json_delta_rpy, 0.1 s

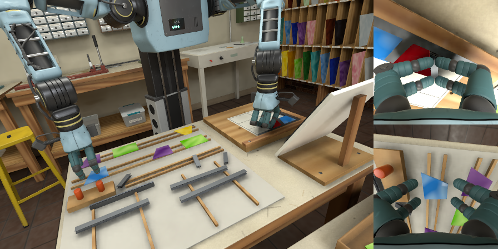R 263 -514 888, 0 0 -100, -99 16 0, 54, tips 19 -35 118, 19 35 118, -19 35 117, -19 -35 117. L 479 4 866, 0 0 -100, 18 -98 0, 0, tips 19 6 109, 19 -11 108, -19 -10 108, -19 6 109. Base. Camera 818 -554 1211, -74 52 -43, 62 77 -13

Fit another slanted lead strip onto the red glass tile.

{"left": {"grip": 0.01, "thumb": {"thumb_x": 0.0, "thumb_y": 2.0, "thumb_z": 0.0}, "index": {"index_x": 0.0, "index_y": -2.0, "index_z": 0.0}, "middle": {"middle_x": 0.0, "middle_y": -2.0, "middle_z": 0.0}, "ring": {"ring_x": 0.0, "ring_y": 2.0, "ring_z": 0.0}}}
